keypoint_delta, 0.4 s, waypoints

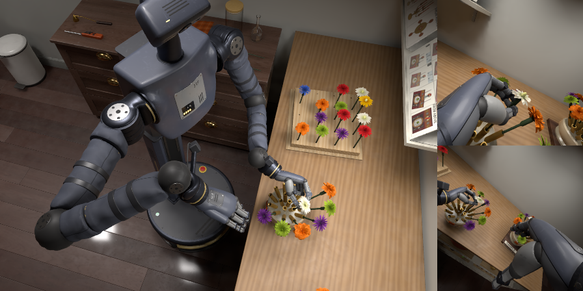R 1 836 318, 0 100 -1, 98 0 -20, 96, tips 15 -12 123, 21 106 124, 4 106 125, -13 107 122, -28 104 102. L 275 1069 433, 23 39 -89, -97 8 -21, 3, tips 15 -37 124, 23 -56 125, 6 -54 124, -10 -43 56, -22 -42 51. Base. Camera 2076, -1 84 54, 100 1 0

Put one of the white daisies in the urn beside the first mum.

R500500500t500500500 L500500500491501498509500502t500506500i500494500m500494500r500501500l500500500
